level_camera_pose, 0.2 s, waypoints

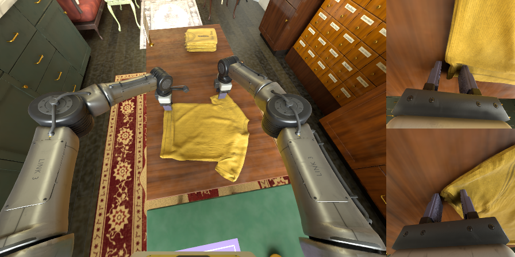R 155 560 494, 0 100 0, 12 0 -99, 39. L -132 561 415, 0 100 0, 2 0 -100, 38. Base. Head 0 64. Camera 575, 0 90 44, 100 0 0
R539640373500600500512500401039 L467640354500600500502500400038 B500500500 E500500

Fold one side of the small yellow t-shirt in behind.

R539640372500600500512500401029 L467641352499600500502500400000
